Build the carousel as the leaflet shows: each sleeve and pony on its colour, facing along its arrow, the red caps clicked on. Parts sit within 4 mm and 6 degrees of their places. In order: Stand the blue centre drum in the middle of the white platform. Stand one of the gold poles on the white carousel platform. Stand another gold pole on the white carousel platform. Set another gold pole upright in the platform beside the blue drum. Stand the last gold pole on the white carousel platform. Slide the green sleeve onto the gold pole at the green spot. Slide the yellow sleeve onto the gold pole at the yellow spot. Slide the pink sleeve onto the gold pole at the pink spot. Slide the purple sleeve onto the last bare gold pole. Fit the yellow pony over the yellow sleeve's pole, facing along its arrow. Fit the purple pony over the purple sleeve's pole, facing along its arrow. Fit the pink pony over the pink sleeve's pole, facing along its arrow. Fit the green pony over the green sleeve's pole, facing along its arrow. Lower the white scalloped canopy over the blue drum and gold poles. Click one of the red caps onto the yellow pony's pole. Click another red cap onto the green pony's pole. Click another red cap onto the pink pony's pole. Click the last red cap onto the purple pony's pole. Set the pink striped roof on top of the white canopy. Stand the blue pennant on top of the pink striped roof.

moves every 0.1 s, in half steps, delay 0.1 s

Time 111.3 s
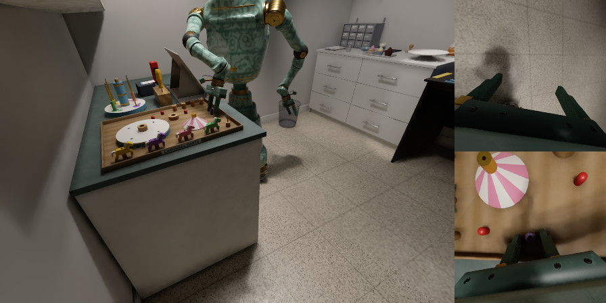C534 R477604494472593477435500576035e452529562 L624676629540589478514470406110e621561620

R500498500500500500495
hold
R500500500500500500495
hold
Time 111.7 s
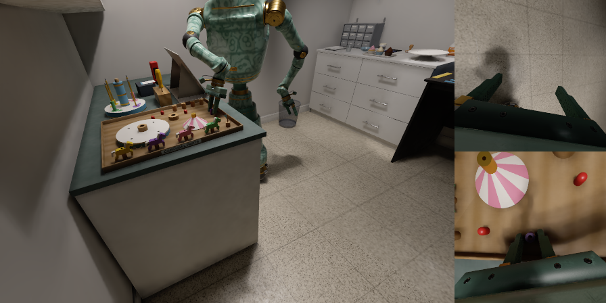C534 R477604494472593477435500576025e452529562 L624676629540589478514470406110e621561620

R500500500500500500495
hold
R500498500500500500495
hold
